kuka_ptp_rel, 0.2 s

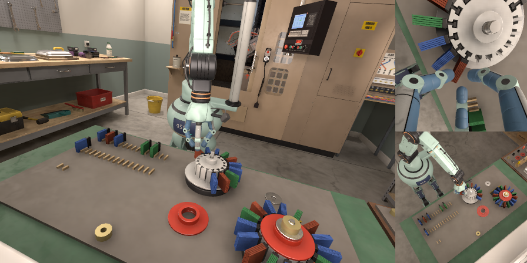R joints -22 22 112 0 35 66, 402 186 901, 1 7 -100, 72 -70 -4, 24, tips 0 -20 146, 16 10 146, -17 11 146. Torso joints 253. Base. Camera 971 350 1208, -88 -26 -40, -33 94 11

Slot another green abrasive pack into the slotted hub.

PTP_REL {A1 2.47, A2 -1.41, A3 -0.16, A4 0.71, A5 2.95, A6 -19.96}
GRIP(31.2)
